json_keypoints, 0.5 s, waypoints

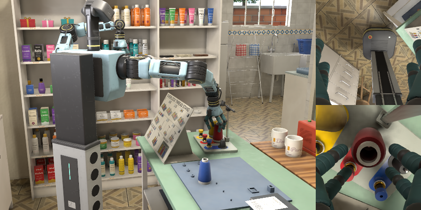R 466 -491 107, 20 -6 -98, -29 -96 0, 52, tips 19 -34 131, 19 34 131, -19 33 131, -19 -33 131. L 472 146 438, 0 0 -100, 0 -100 0, 112, tips 19 66 131, 19 -66 131, -19 -66 131, -19 66 131. Base. Camera -1235 -1100 672, 84 48 -24, 50 -87 -1
{"right": {"points": [441.8, -483.5, 224.3, 476.2, -456.3, 106.9, 455.3, -525.0, 106.8], "thumb": [18.8, -33.8, 131.0], "index": [18.6, 34.2, 131.3], "middle": [-18.6, 32.8, 131.1], "ring": [-18.6, -32.7, 131.2]}, "left": {"points": [472.0, 146.0, 558.1, 471.9, 80.3, 438.0, 471.8, 212.0, 438.1], "thumb": [18.6, 66.1, 131.0], "index": [18.6, -66.1, 131.0], "middle": [-18.6, -66.1, 131.0], "ring": [-18.6, 66.1, 131.0]}, "base": [0.0, 0.0, 0.000]}

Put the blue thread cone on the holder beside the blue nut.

{"right": {"points": [426.5, -490.0, 255.7, 459.9, -459.4, 138.4, 441.5, -532.4, 138.2], "thumb": [18.8, -35.7, 131.0], "index": [18.6, 36.2, 131.3], "middle": [-18.6, 36.1, 131.2], "ring": [-18.6, -36.1, 131.2]}, "left": {"points": [472.2, 146.2, 558.0, 471.9, 80.4, 437.9, 471.9, 212.1, 438.0]}, "base": [-0.1, -0.2, 0.000]}
